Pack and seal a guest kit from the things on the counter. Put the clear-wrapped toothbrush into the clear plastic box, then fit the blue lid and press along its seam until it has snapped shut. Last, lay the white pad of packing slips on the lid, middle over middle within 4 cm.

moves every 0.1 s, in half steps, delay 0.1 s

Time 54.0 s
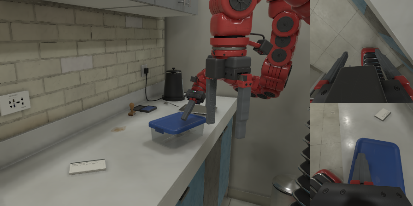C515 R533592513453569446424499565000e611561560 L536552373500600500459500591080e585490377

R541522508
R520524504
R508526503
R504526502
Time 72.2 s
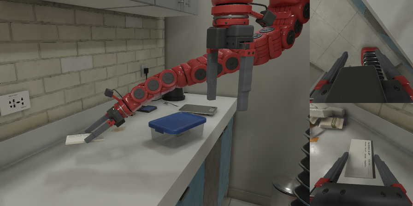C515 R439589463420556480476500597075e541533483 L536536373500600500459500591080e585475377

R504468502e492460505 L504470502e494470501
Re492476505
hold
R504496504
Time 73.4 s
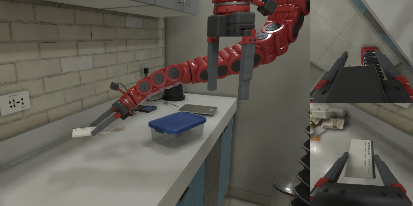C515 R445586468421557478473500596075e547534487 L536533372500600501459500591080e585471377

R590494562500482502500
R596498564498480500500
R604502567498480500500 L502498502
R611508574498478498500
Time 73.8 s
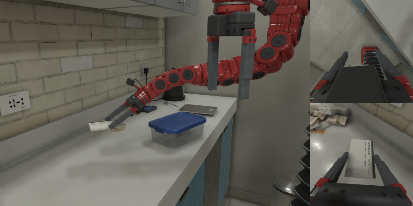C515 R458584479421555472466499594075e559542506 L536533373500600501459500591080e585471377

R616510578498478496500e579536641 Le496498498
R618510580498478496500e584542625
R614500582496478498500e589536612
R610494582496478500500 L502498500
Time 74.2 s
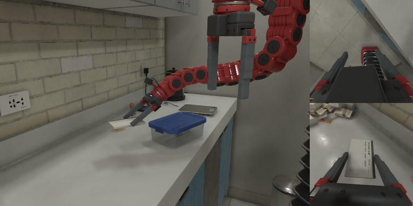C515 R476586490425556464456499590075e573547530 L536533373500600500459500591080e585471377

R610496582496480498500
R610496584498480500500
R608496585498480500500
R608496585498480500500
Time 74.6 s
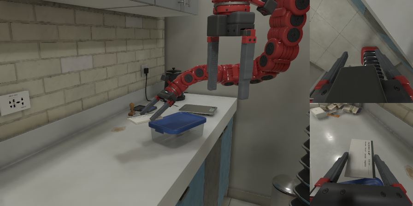C515 R493586503430556456446499584075e588549545 L536533373500600501459500591080e585471377

R608498585498480500500
R608496585498480500500
R610496582498480500500
R608500583498480500500
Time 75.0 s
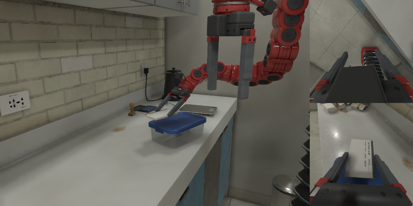C515 R511586516435556449438499578075e603551555 L536533373500600500459500591080e585471377

R599514577498482500500
R584534567498484500500
R558548545
R530552525
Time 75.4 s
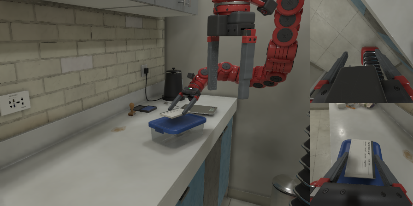C515 R526589527440556442431500572075e616554559 L536533373500600500459500591080e585471377

R513544511
R505532506
hold
R502506502
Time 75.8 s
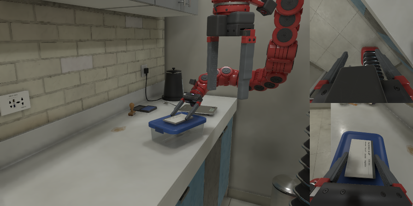C515 R528596529441556441429500571075e617558558 L536533373500600500459500591080e584471377

hold
hold
R502498500
R502498500500500500510
hold
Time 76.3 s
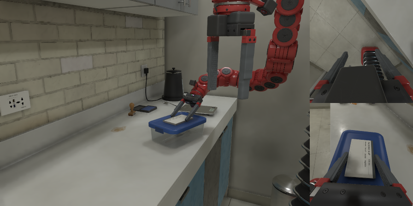C515 R528597530441556442430500571075e617558558 L536533373500600500459500591080e585471377

hold
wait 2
R502490500
R502478500e501486508
R506450499e505470516
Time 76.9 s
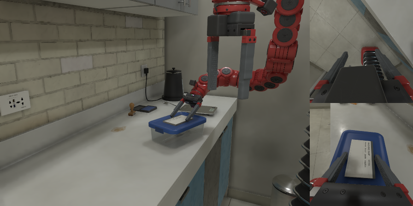C515 R528597529441556442430500571080e617558558 L536533373500600500459500591080e585471377

R512416499e512454523
R522388496e519440528
R532376495e525434530
R533386491e522444524
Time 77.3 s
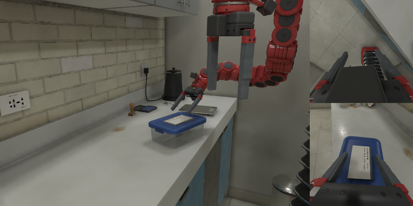C515 R529586529441556442430500571080e619551561 L536533373500600500459500591080e584471377

R529408491e513468515
R522438496e505488508
R512464499
hold
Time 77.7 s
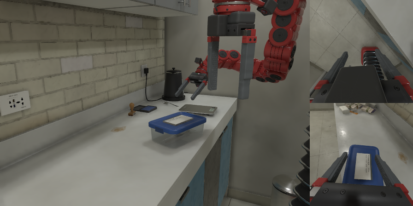C515 R534570528441556442430499572080e623544564 L536533373500600500459500591080e584471377

hold
hold
hold
hold
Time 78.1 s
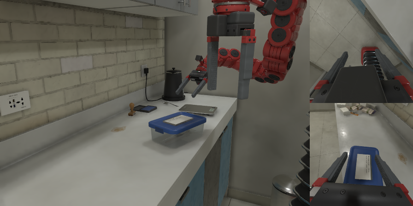C515 R534568528441556442430500571080e622544565 L536533373500600500459500591080e584471377

hold
hold
hold
hold
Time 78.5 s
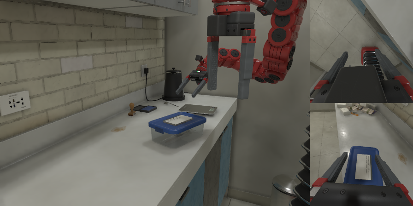C515 R534568528441556441430500571080e622544565 L536533373500600500459500591080e584471377

hold
hold
hold
hold
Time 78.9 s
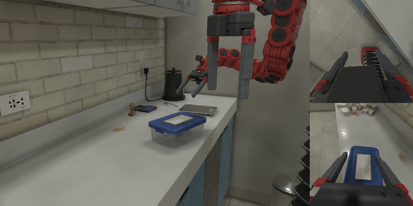C515 R534568528441556441430500571080e622544565 L536533373500600500459500591080e584471377

done
